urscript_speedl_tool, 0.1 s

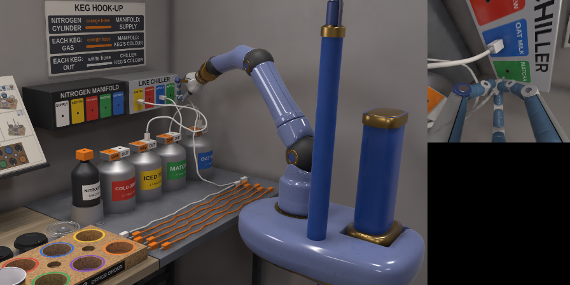R -128 361 2105, -57 55 61, 19 -64 75, 8, tips 0 -15 146, 5 3 143, -14 7 146. Base. Camera 702, 1 26 97, 100 -2 0

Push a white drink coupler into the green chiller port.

speedl(in_tool([0.019, 0.014, 0.031, 0.02, 0.03, -0.02]), a=5)
rq_move(255)
set_thumb([0.000, 0.000, 0.000])
set_index([0.000, 0.000, 0.000])
set_middle([0.000, 0.000, 0.000])
set_base([0.000, 0.000, 0.00])
